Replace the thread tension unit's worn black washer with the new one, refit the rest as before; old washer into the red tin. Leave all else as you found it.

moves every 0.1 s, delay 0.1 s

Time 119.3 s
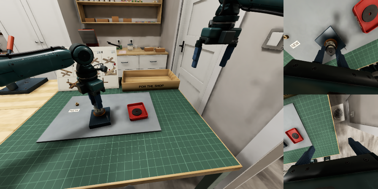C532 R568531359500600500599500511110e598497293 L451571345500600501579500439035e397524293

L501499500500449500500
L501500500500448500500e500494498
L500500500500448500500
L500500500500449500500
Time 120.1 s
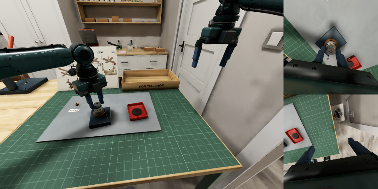C532 R568531359500600500599500511110e598497293 L451571345500600500555500584035e398518292

L500500501500493500500
hold
L500500500500500500485
hold
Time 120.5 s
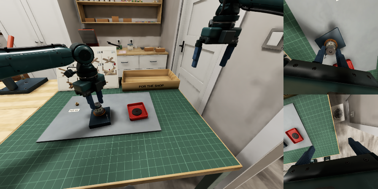C532 R568531359500600500599500511110e598496293 L451571345500600500543500590035e398518292

hold
hold
L500500500500509500500
L500500500500530500494e499501500
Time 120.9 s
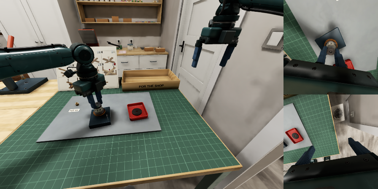C532 R568531359500600500599500511110e598496293 L451571345500600500545500589025e398518292

L500500500500548500500
L500500500500554500500
L500500500500555500500e499505501
L500500500500556500500
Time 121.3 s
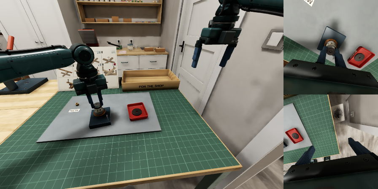C532 R568531359500600500599500511110e598497293 L451571345500600500587500549025e398520293

L500500500500555500500
L500500500500555500500e499506501
L500500500500555500500
L500500500500555500500e499504500
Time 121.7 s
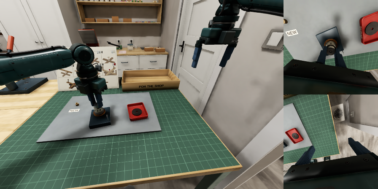C532 R568531359500600500599500511110e598497293 L451571345500600500591500458025e397523293

L500500500500555500500
L500500500500555500500
L500500500500550500500e499503500
L500500500500537500500
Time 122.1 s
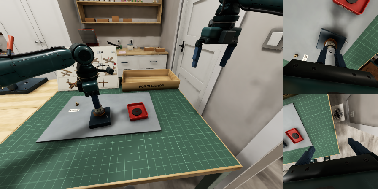C532 R568531359500600500599500511110e598497293 L451571345500600500530500405025e397525294

L500500500500525500500
L500500500500521500500
L500500500500520500500
L500500500500520500500
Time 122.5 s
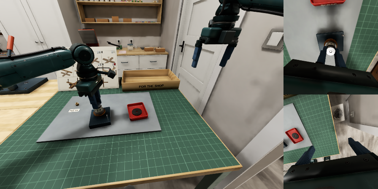C532 R568531359500600500599500511110e598497293 L451571345500600500494500400025e397526294

L500500500500520500500
L500500500500521500500e499499499
L500500500500521500500
L500500500500520500500
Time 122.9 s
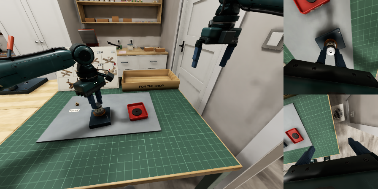C532 R568531359500600500599500511110e598497293 L451571345500600500460500408025e397527294

L500500500500517500500
L500500500500510500500
hold
hold
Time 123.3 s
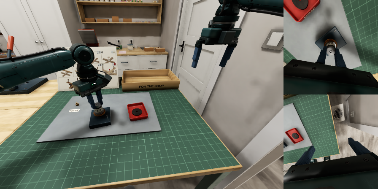C532 R568531359500600500599500511110e598497293 L451571345500600500443500418025e397527294

L500500500500500500515
hold
hold
hold
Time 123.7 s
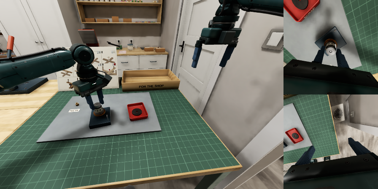C532 R568531359500600500599500511110e598497293 L451571345500600500443500418040e397527294

hold
L500496500
L500490499
L499478498
L496468495500500499540
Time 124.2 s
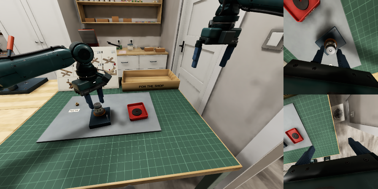C532 R568531359500600500599500511110e598497293 L451569345500600500443500418040e397526294

L488468486500500499540e490486488
L479473475500500500540e481487480
L473479467500500500537e473494473
L471484464e472492468
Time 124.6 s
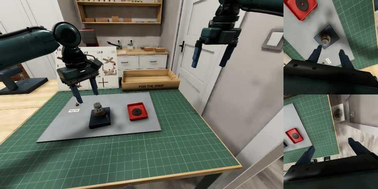C532 R568531359500600500599500511110e598497293 L446556339500600501443501418062e393521289

L472488466e474491466
L475490469
L481493476
L488495486
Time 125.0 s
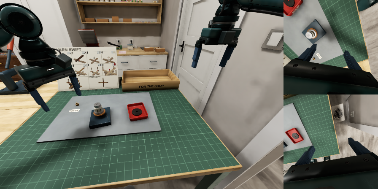C532 R568532359500600500599500511110e598497294 L434550324500600501443501418090e381519275

L495497493
hold
hold
hold
